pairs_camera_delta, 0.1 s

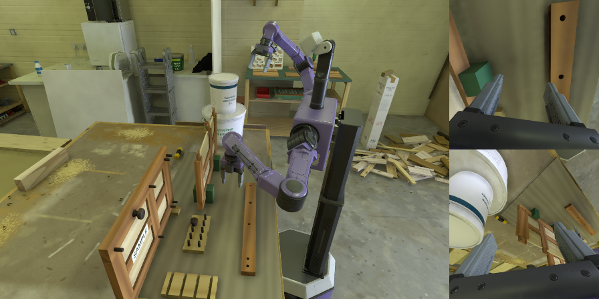R 181 -452 1478, -32 91 25, 72 41 -56, 94. L 34 146 1203, 0 86 51, 92 19 -33, 68. Base. Camera 866, 0 -86 -51

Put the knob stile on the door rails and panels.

R: position x=+0 y=+0 z=+0 grip=+1 | L: position x=+0 y=+0 z=+0 | base forward=+0 left=+0 turn_left=+0.2
